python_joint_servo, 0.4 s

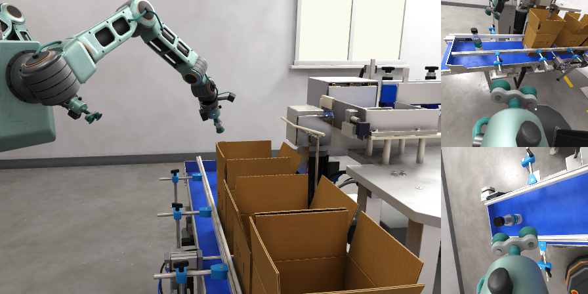R joints 121 -11 -17 81 -19 -6 -121, 731 -232 280, 54 4 -84, -58 -71 -41, 40. L joints 131 36 19 142 -20 18 87, 409 86 324, 36 -75 -55, -92 -39 -7, 40. Torso joints 626. Camera -417 -1115 578, 77 59 -25, 61 -79 0
right.servo_j([2.113, -0.194, -0.298, 1.418, -0.335, -0.109, -2.112])
right.gripper.move(0.040)
left.servo_j([2.281, 0.630, 0.324, 2.487, -0.342, 0.322, 1.517])
left.gripper.move(0.040)
torso.move(0.626)

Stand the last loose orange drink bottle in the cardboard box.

right.servo_j([1.923, -0.258, -0.312, 1.149, -0.310, -0.054, -2.207])
